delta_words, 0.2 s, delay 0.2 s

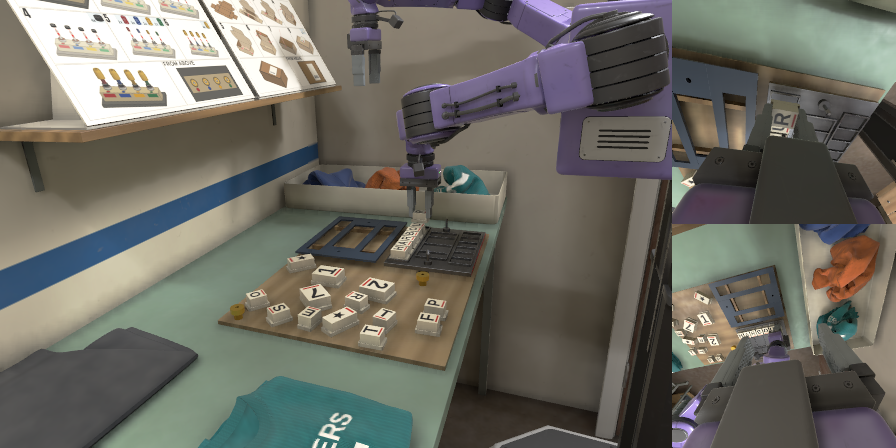R 78 52 1259, 0 100 0, 44 0 90, 94. L 197 381 1143, 0 100 0, 92 0 -39, 33. Base. Camera 452, -2 33 94, 100 5 0

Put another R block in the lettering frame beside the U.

R right 0 L down 25 tipaway 0 close 9 B500500500
